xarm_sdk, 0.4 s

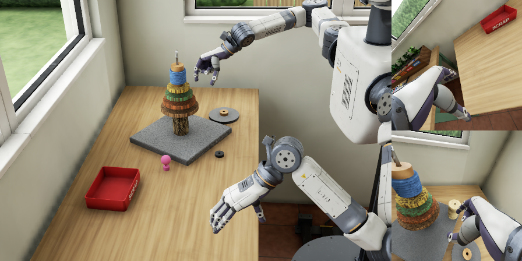R 489 -446 190, 30 36 -88, 77 -64 0, 35, tips 15 12 124, 15 82 125, 6 43 74, -10 41 66, -21 39 59. L 492 320 161, 0 0 -100, -100 0 0, 96, tips 15 12 123, 21 -106 124, 4 -106 125, -13 -107 122, -28 -104 102. Base. Camera 658 1204 958, -7 -86 -51, -99 10 -3
right.set_servo_cartesian([488.9, -445.9, 189.6, -179.9, -27.9, 50.1])
right.set_gripper_position(314)
right.move_thumb(14.9, 12.2, 123.9)
right.move_index(14.8, 81.9, 125.3)
right.move_middle(5.8, 43.5, 74.1)
right.move_ring(-10.2, 40.5, 66.1)
right.move_little(-21.3, 39.5, 59.1)
left.set_servo_cartesian([491.8, 320.4, 161.5, -180.0, 0.1, -90.0])
left.set_gripper_position(850)
left.move_thumb(15.0, 12.0, 123.1)
left.move_index(21.1, -105.7, 124.2)
left.move_middle(4.0, -106.2, 125.3)
left.move_ring(-12.6, -106.9, 121.5)
left.move_little(-28.2, -104.4, 102.2)
base.move(0.0, 0.0, 0.0)

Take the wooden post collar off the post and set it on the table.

right.set_servo_cartesian([545.4, -416.1, 274.8, -179.9, -27.9, 66.1])
right.set_gripper_position(316)
right.move_thumb(15.0, 12.0, 123.9)
right.move_index(14.8, 82.1, 125.3)
right.move_middle(5.8, 43.5, 74.2)
right.move_ring(-10.3, 40.2, 65.4)
right.move_little(-20.9, 39.5, 59.3)
left.set_servo_cartesian([492.0, 320.4, 161.5, -180.0, 0.0, -90.0])
base.move(0.0, -0.1, 0.0)
